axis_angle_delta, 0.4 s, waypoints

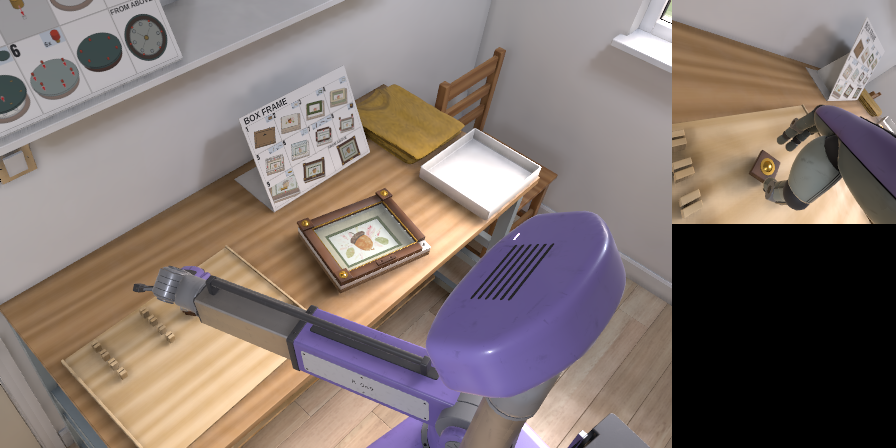R 764 215 70, 0 -1 -100, 71 -70 1, 46, tips 15 17 122, 24 78 123, 6 78 123, -9 31 78, -18 32 70. Base. Camera -173 553 1390, 52 -44 -73, -60 -80 6

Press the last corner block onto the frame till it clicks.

position: 0.0 -0.2 -0.2; rotation: 0.70 0.58 0.41 0.3; gripper: 4.6; thumb: 0.0 0.0 0.0; index: 0.0 -0.1 0.0; ring: 0.0 0.0 -0.1; little: 0.0 0.0 0.1
base: 0.0 0.0 0.0
